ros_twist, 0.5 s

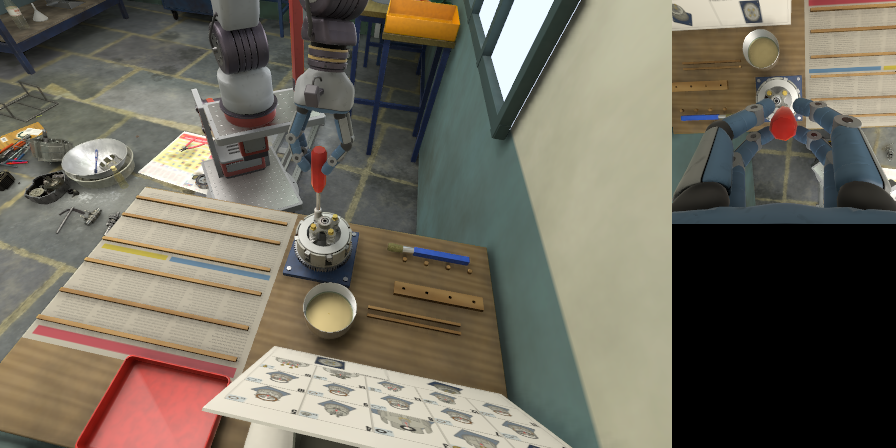R 815 6 258, 26 -18 -95, -60 -80 -1, 19, tips 19 -17 147, 18 18 147, -18 17 147, -18 -19 147. Camera 1223 -175 626, -56 31 -77, 43 90 5

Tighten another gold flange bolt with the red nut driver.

twist: {linear: {x: 0.001, y: -0.002, z: 0.001}, angular: {x: 0.13, y: 0.46, z: 1.33}}
gripper: {position: 0.019}
thumb: {thumb_x: 0.000, thumb_y: 0.000, thumb_z: 0.000}
index: {index_x: 0.000, index_y: 0.000, index_z: 0.000}
middle: {middle_x: 0.000, middle_y: 0.000, middle_z: 0.000}
ring: {ring_x: 0.000, ring_y: 0.003, ring_z: 0.001}
